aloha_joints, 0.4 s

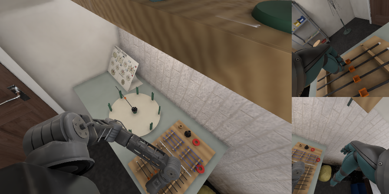R joints 111 36 -80 135 -99 99 -83, 360 -49 1300, 0 0 -100, 100 0 0, 96, tips 15 -12 123, 21 106 124, 4 106 125, -13 107 122. L joints 12 27 -55 100 60 -99 -109, 234 88 813, 0 1 -100, 96 27 0, 0, tips 15 -38 124, 25 -52 126, 6 -53 125, -10 -41 58. Torso joints 482. Base. Camera 190 70 1641, 25 58 -78, 92 -40 0
[0.211, 0.466, -0.958, 1.750, 1.039, -1.726, -1.910, 0.00, 0.015, -0.038, 0.124, 0.025, -0.052, 0.126, 0.006, -0.053, 0.125, -0.010, -0.041, 0.058, 1.944, 0.623, -1.398, 2.355, -1.720, 1.733, -1.441, 1.00, 0.015, -0.012, 0.123, 0.021, 0.106, 0.124, 0.004, 0.106, 0.125, -0.013, 0.107, 0.122, 0.482, 0.000, 0.000, 0.000]

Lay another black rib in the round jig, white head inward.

[0.214, 0.472, -0.952, 1.772, 1.045, -1.738, -1.898, 0.00, 0.016, -0.047, 0.121, 0.022, -0.045, 0.123, 0.006, -0.047, 0.123, -0.010, -0.042, 0.056, 1.944, 0.622, -1.398, 2.354, -1.721, 1.733, -1.442, 1.00, 0.015, -0.012, 0.123, 0.021, 0.106, 0.124, 0.004, 0.106, 0.125, -0.013, 0.107, 0.122, 0.482, 0.000, 0.000, 0.000]
